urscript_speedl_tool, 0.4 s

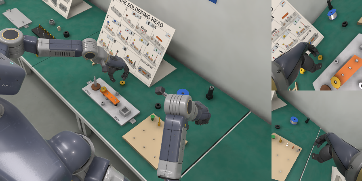R 194 904 653, 0 100 0, 74 0 67, 30, tips 15 24 124, 24 69 125, 6 69 125, -10 40 66, -22 39 59. L -85 1039 1010, 0 100 0, -91 -1 -42, 33, tips 15 -23 124, 23 -71 125, 6 -71 125, -10 -40 66, -21 -39 60. Base. Camera 1097, 0 74 67, 100 0 0

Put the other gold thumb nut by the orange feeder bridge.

speedl(in_tool([-0.001, 0.001, 0.001, 0.00, 0.00, 0.00]), a=5) # right
rq_move(174) # right
set_thumb([0.000, 0.000, 0.000]) # right
set_index([0.000, 0.000, 0.000]) # right
set_middle([0.000, 0.000, 0.000]) # right
set_ring([0.000, 0.000, 0.000]) # right
set_little([0.000, 0.000, 0.000]) # right
speedl(in_tool([-0.012, -0.045, 0.041, -0.01, 0.00, -0.47]), a=5) # left
rq_move(166) # left
set_thumb([0.000, 0.000, 0.000]) # left
set_index([0.000, 0.000, 0.000]) # left
set_middle([0.000, 0.000, 0.000]) # left
set_ring([0.000, 0.000, 0.000]) # left
set_little([0.000, 0.000, 0.000]) # left
set_base([0.000, 0.000, 0.000])
